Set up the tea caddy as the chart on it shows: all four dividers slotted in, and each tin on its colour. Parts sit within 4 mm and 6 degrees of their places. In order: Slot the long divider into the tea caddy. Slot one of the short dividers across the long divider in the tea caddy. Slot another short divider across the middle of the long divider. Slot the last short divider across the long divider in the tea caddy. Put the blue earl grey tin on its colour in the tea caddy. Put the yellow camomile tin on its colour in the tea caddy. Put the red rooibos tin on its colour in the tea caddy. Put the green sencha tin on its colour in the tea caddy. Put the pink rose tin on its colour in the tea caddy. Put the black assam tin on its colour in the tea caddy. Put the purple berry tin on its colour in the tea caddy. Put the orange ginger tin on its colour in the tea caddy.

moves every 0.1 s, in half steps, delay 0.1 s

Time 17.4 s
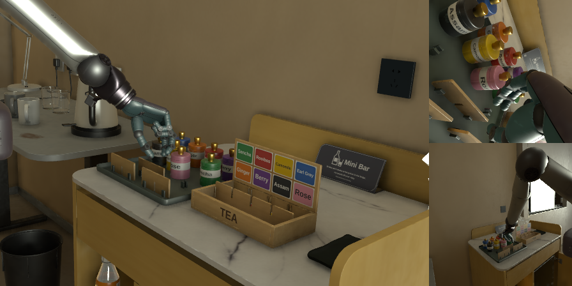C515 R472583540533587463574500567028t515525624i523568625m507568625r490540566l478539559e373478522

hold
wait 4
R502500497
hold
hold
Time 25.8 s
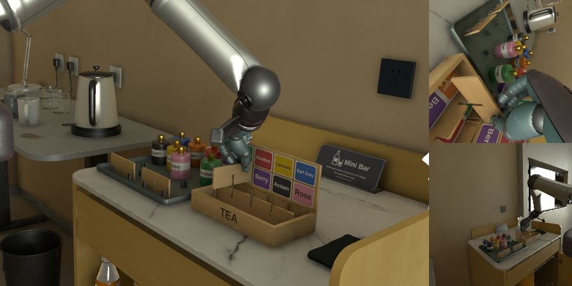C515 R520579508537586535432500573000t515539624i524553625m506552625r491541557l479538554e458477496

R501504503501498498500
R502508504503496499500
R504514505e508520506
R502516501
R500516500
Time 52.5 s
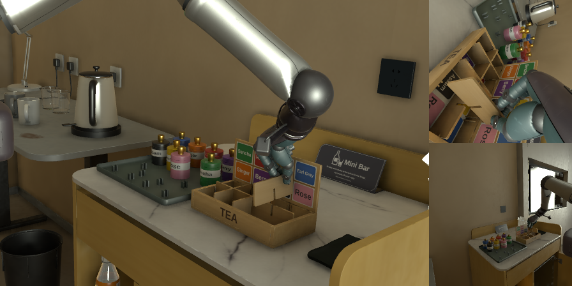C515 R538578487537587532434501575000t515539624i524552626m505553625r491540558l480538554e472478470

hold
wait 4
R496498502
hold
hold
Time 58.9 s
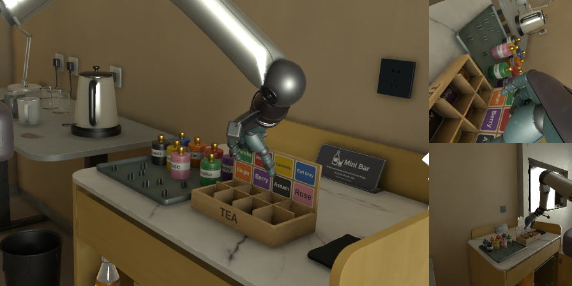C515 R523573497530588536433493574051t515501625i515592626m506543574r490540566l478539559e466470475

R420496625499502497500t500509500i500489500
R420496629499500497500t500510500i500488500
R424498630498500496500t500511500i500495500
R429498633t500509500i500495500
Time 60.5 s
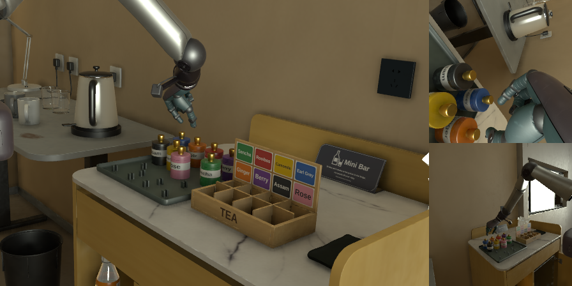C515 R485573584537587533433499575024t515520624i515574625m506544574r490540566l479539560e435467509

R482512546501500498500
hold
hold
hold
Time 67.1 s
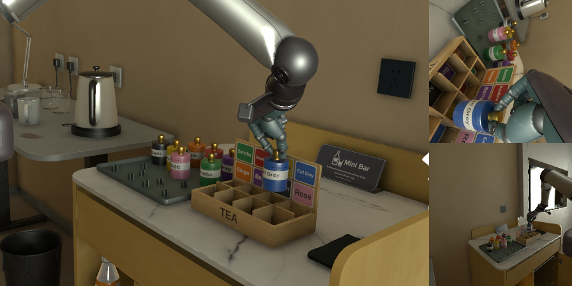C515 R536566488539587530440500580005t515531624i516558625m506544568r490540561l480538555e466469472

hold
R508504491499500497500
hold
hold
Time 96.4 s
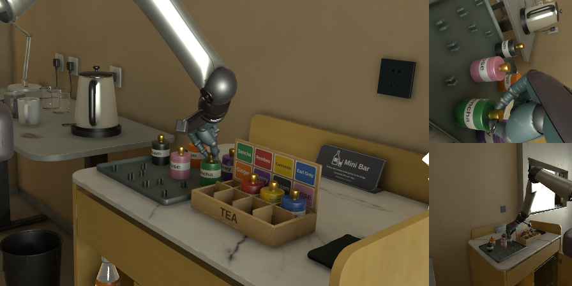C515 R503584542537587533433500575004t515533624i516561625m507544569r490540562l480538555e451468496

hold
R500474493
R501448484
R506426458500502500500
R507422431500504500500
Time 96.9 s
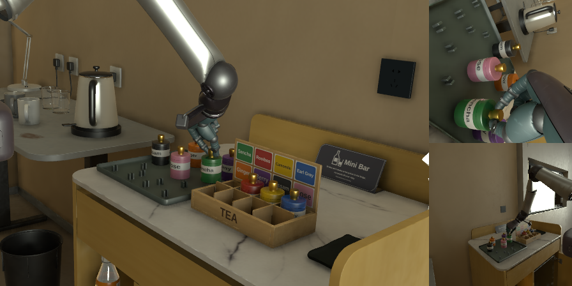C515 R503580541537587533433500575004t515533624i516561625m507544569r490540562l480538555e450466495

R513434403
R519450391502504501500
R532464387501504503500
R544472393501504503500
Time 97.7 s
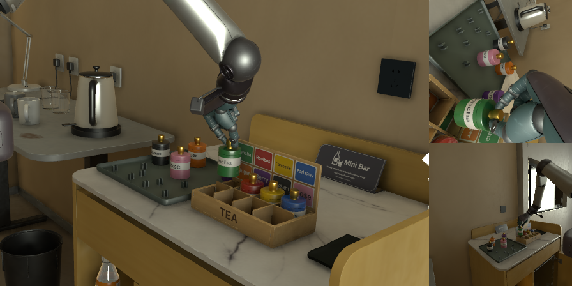C515 R514568514538587532437499577004t515533624i516561625m507544569r490540562l480538555e452458483

hold
hold
hold
R502504501
R503510502
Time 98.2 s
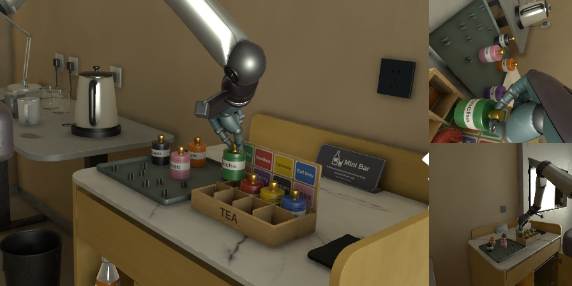C515 R515569513538587532437499578004t515533624i516561625m507544569r490540562l480538555e454460483

R503520502502500501500
R502530501
R500540500
R498548499
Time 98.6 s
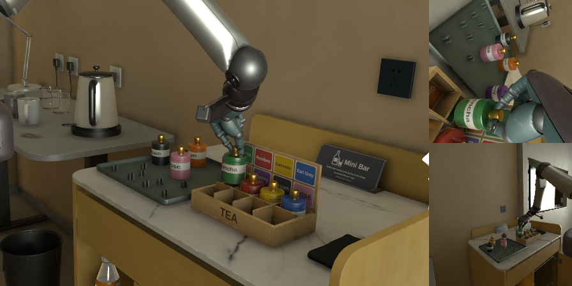C515 R516572513538587532437499578004t515533624i516561625m507544569r490540562l480538555e456462483

R498548499
R498544499
R498534499
R498524499
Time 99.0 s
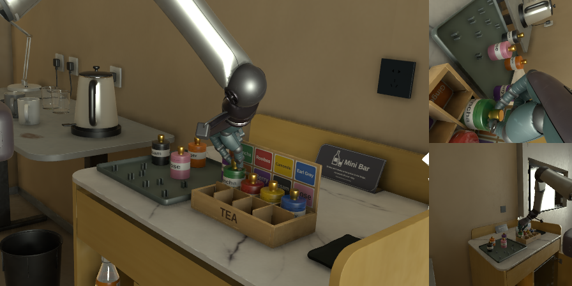C515 R516580514538587532437498578004t515533624i516561625m507544569r490540562l480538555e460468484

R498512499
hold
hold
hold
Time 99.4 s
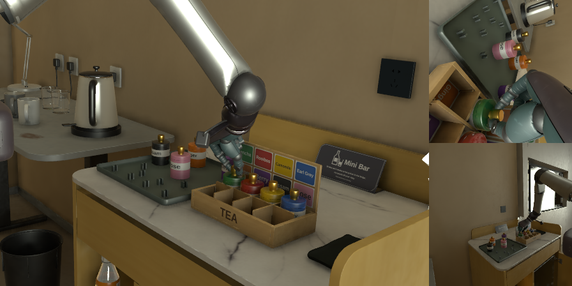C515 R516583514538587532437498578004t515533624i516561625m507544569r490540562l480538555e461469484

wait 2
Rt501507498i501493498l499500500
Rt499500500i500499500l500500499
R498494499t500498500i500502500l501500500
R497488501t500496500i500504500l501500500
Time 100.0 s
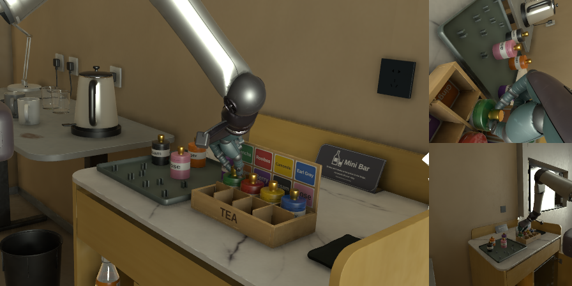C515 R516583514538587532437498578007t514532625i515562626m507544569r490540562l479538554e461469484

R491466506t501489500i500511500m500500501r500500501l500500501
R483448518t500488500i499511500m500500502r500500502l500500502
R464444543500498500500t500491500m500499503
R442454570498498499500t500497500m500500504r500500502l501500502
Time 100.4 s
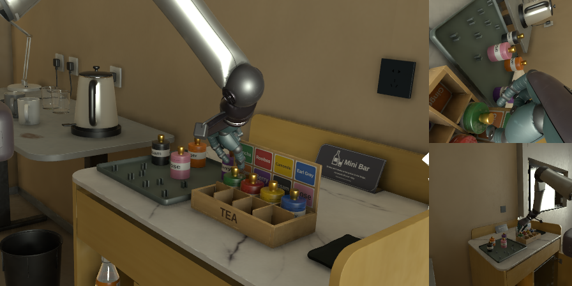C515 R515577515538587533437498578022t515521625i515573625m507544570r490540563l479538556e458466484

R425472592498496499500r500500502
R418484602r500500502
R416490605500496500500r500500502l500501501
R413494606500496500500
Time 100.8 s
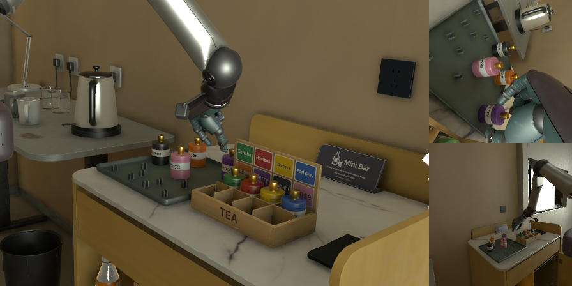C515 R502573531538587532436499577024t515520625i515574625m507544574r490540565l479538558e447459490

R413494606
R416498603500496500500l500500501
R427508589l500500501
R443516568
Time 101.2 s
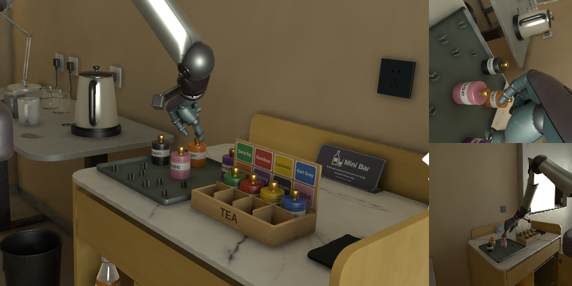C515 R488573548537587533434500575024t515520625i515574625m507544574r490540566l479538559e439456495

R464516541501498498500l500501501
hold
hold
R498500499500500500500
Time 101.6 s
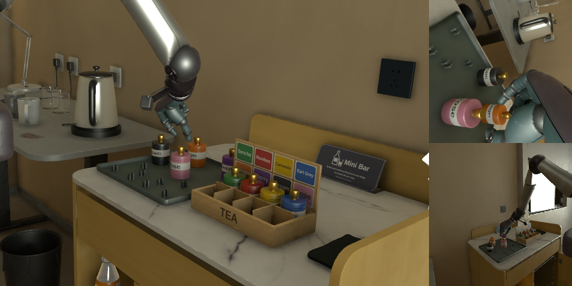C515 R484575553537586533434500575024t515520625i515574625m507544574r490540566l478539560e438457498

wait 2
R501514498t500506500i500495500
R501530498
R501542498i500495500
R501542498t500505500i500494500
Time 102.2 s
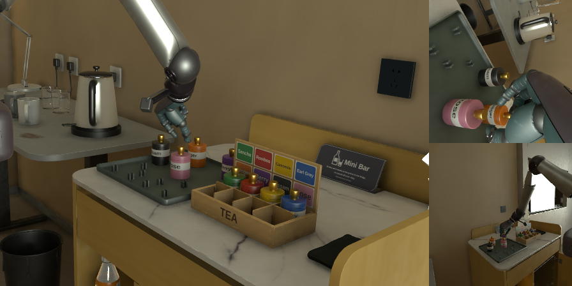C515 R484577554537587533434500575018t515524625i515571625m507544574r490540566l478539560e439459498

R499534497t500505500
R499524497t500505500i500494500
R499514497t500505500i501494500
Rt500505500i501494500
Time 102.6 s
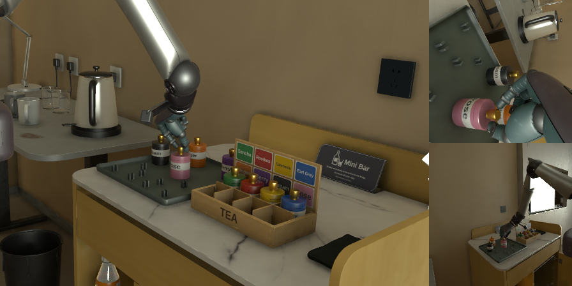C515 R484583554537587533434500575010t515530625i515565626m507544574r490540566l478539560e441462500

Rt500505500i501494500
Rt500503499i500496499
Rt501508497i501491497m500500499r500500498l501500498
Rt501514495i502486495m500500497r500500497
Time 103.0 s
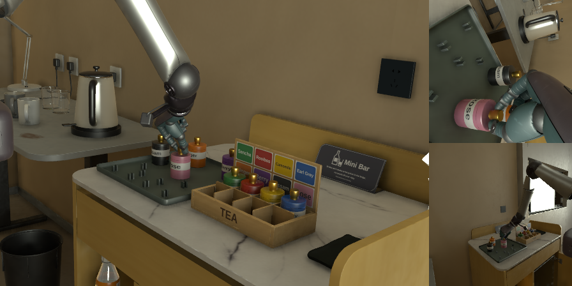C515 R484584553537587533434500575006t515532625i515562626m507544574r490540566l478539560e442463500

Rt502515495i503486495l501500497
Rt502515495i503485495m500500497r500500497
Rm500500497r500500497l501500497
Rm500500497r500500497
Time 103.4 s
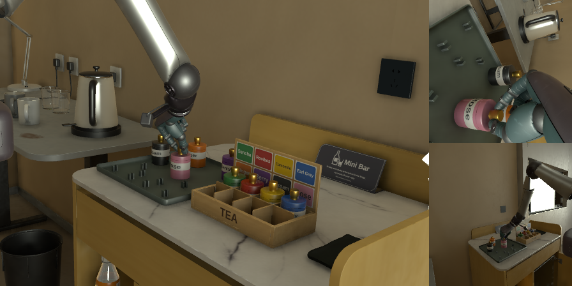C515 R484584553537587533434500575004t515533624i516561626m507544570r490540563l479539557e442463500

Rl501499499
Rl501499499
hold
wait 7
R502472489
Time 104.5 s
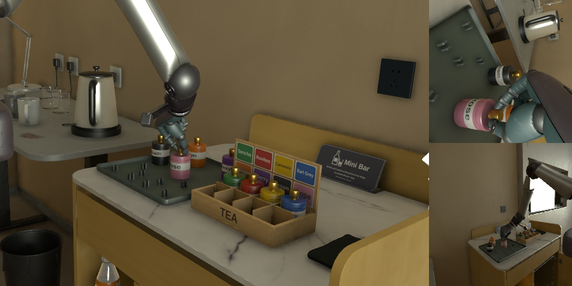C515 R484584553537587533434500575004t516533624i517561626m507544568r490540560l480539554e442463500

R508446474
R516428443
R527432412
R536448387500502500500
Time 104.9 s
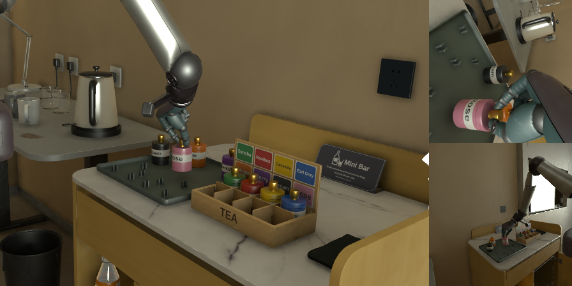C515 R486576549538586533434500575004t516533624i517561626m507544568r490540560l480539554e440459497

R540466373
R542478367
R541484364
R543488366499502502500
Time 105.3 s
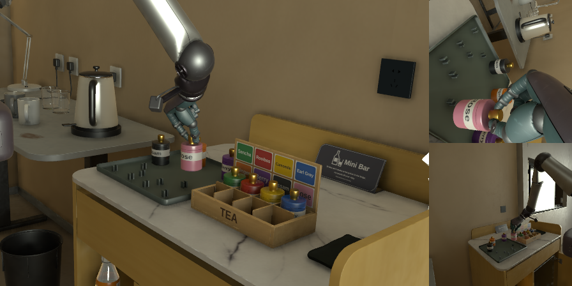C515 R492571529538586533434500575004t515533624i517561626m507544568r490540560l480539554e442453489

R546490365
R553490369
R558490373
R568488379
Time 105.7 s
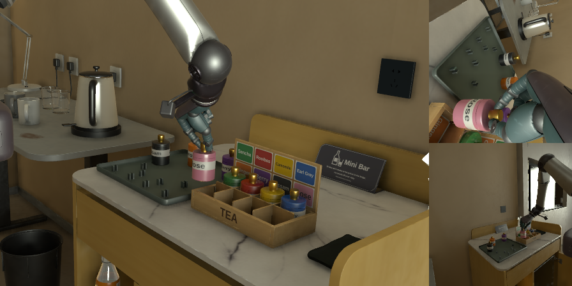C515 R500569509538587533435500576004t515533624i517561626m507544568r490540560l480539554e447453482

R577490383500502500500
R587490390
R593490396
R597492401
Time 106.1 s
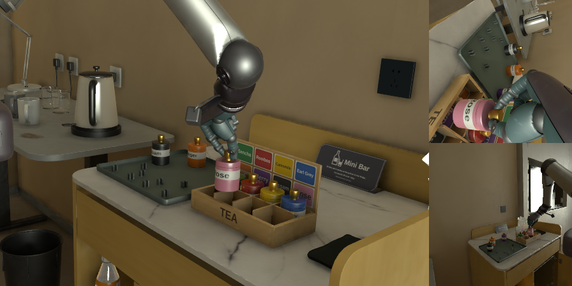C515 R513568490538587533435499576004t515533624i517561626m507544568r490540560l480539554e456457475

R596496405498502499500
R586504417
R569512435
R544510459500502500500
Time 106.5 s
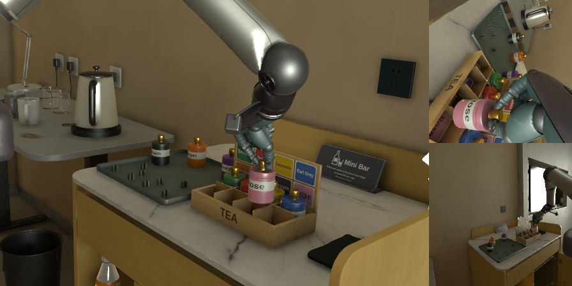C515 R528567476538587532436500577004t515533624i517561626m507544568r490540560l480539554e465465468

R522506478
hold
hold
hold
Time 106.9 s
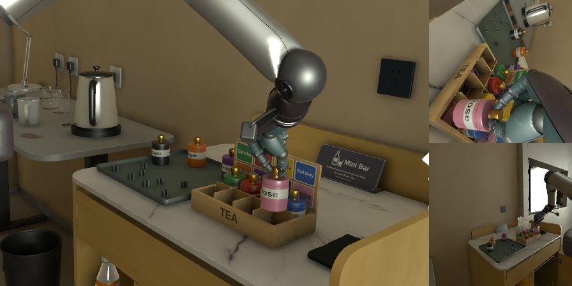C515 R533569472538587532436500577004t515533624i517561626m507544568r490540560l480539554e469470465

hold
hold
R497498501
R496498502
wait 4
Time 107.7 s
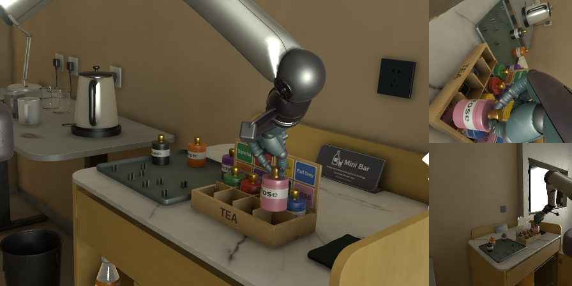C515 R533569473538587532436500577004t515533624i517561626m507544568r490540560l480539554e469469465

R502504501504504501500
R503512502508506503500
R502522501508506503500
R500532500
R498540499
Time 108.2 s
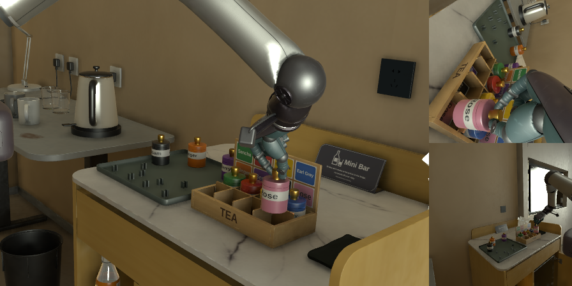C515 R533570473538586533438497578004t515533624i517561626m507544568r490540560l480539554e470471464

R497548501
R497546501
R497544501
R498534499
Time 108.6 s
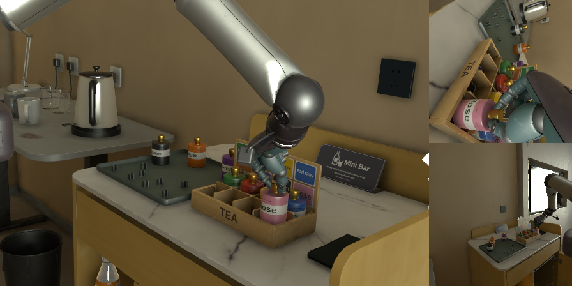C515 R533578473538586534439496579004t515533624i517561626m507544568r490540560l480539554e473477463

R498524499
R498512499
hold
hold
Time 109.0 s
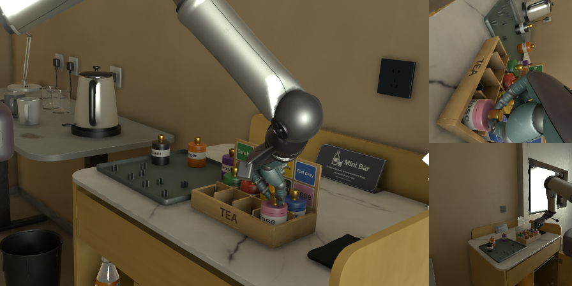C515 R533582473538586534439496579004t515533624i517561626m507544568r490540560l480539554e474479463

R497500501
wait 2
Rt501511497i501489497l500499500
R497496501t500504499i500496499l500499500
R498494499t500499500i500501500l500501500
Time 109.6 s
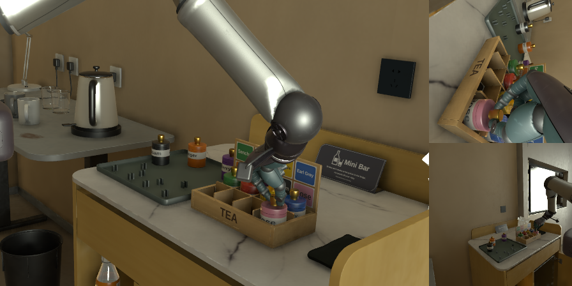C515 R533583473538586534439496579004t515533624i517561626m507544568r490540560l479538554e474479463

R497488501t500497500i500503500l500501500
R492466509t500495500i500505500
R483444525t500487500i499513499m500500502r500500502l500500502
R465442556t500489500i499510499m500499503
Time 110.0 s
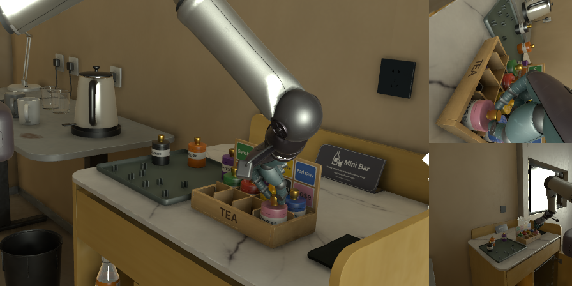C515 R533580474538586534439496579011t515529624i516565626m507544568r490540560l479539554e472476464

R447456587498498499500t500493500m499500505r500500502
R432474611r500500502l500500502
R425486621498498499500m500500503r500500502e446448556
R423494624r500500502
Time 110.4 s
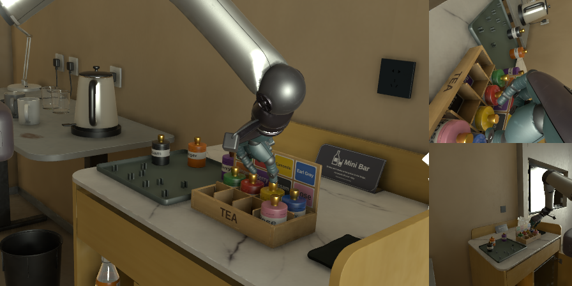C515 R526574485538586534438497579024t515519624i516574625m506543572r490540563l479539556e467468470

R423496624498498499500m500500501r500500502l501500502
R423496624500496500500r500500502
R423496624
R423498624500498500500
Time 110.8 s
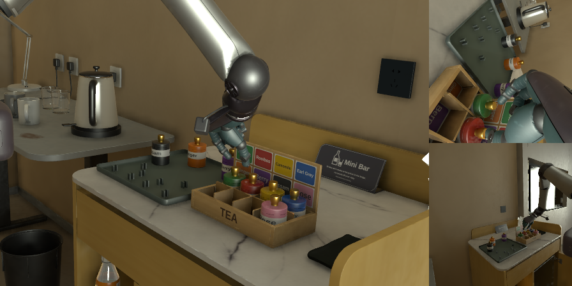C515 R514573505538586533437498578024t515519624i515574625m506543574r490540565l479538559e458461479

R423496624498498499500
R424496622498498499500
R426496624
R424498622500498500500
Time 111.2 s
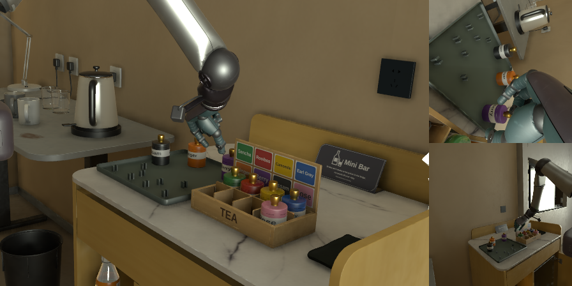C515 R502573525538586533436498577025t515519624i515574625m506543574r490540566l479539559e449457486

R425496625500496500500
R423496624
R423496624
R424496622498498499500
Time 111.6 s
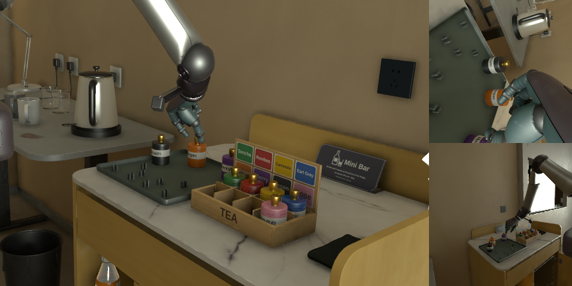C515 R490572545537587533435499576025t515519624i515574625m506543574r490540566l479539559e441456493

R424496622
R426498624
R426500619501498498500
R437508602501498498500
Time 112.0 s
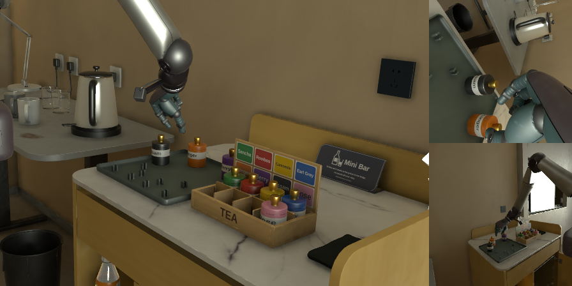C515 R477572567537587533434500576025t515519624i515574625m506543574r490540566l479539559e432457502

R449516581
R468516548500498500500
R483510525
hold
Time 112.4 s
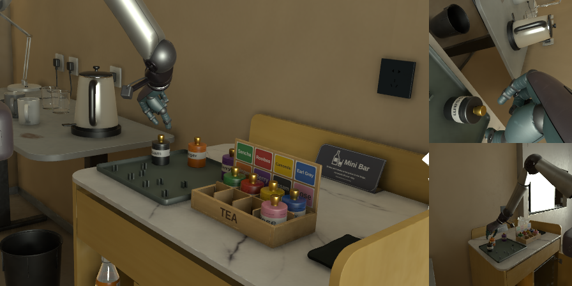C515 R469575580538587533434500575024t515519624i515574625m506543574r490540566l479539559e429460506

hold
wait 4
R501498496
R502498494
hold
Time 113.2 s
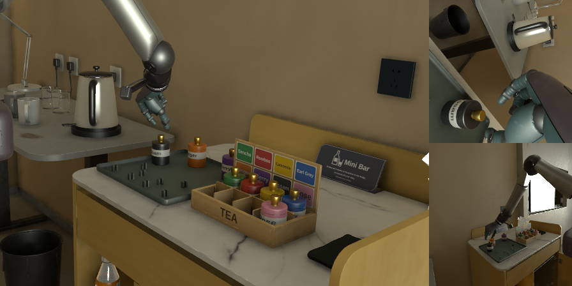C515 R469575580537587533433500575024t515519624i515574625m506543574r490540566l479539559e429460507

hold
hold
hold
R501514498t500505500i500497500
R501530498
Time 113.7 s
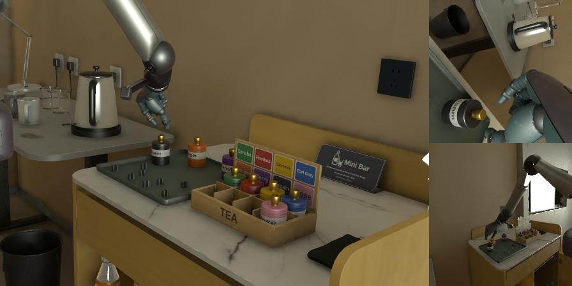C515 R469575580537587533433500575024t515519624i515574625m506543574r490540566l479539559e430460507

R504542498t500505500i500496500
R502542497t500504500i499497500
R502534497t500504500i499497500
R501524498t500504500i500497500
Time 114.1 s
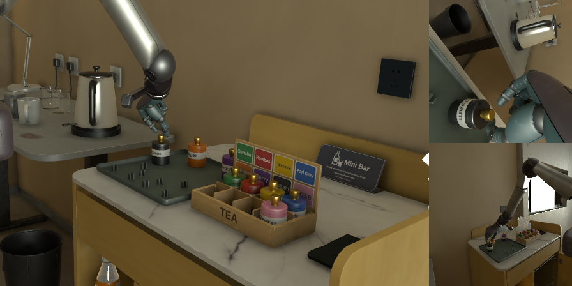C515 R469581580537587533433500574017t515525624i515570625m506543574r490540566l479539559e432464508

R499514497t500504500i500496500
Rt500504500i500496500
Rt500504500i500496500
Rt500504500i500496500
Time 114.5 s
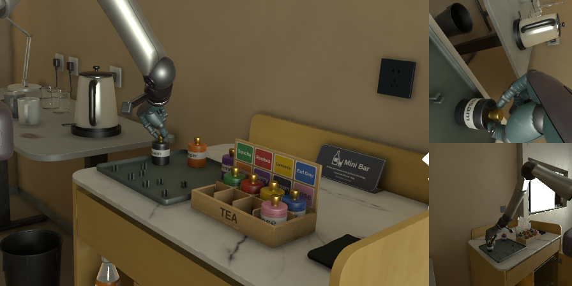C515 R469584580537587533433500575010t515530624i515567625m506543574r490540566l479539559e433466509

Rt500504500i500496500
Rt499505500i500496500
Rt500502499i500498499
Rt501507498i501493498m500500499r500500499l500501499
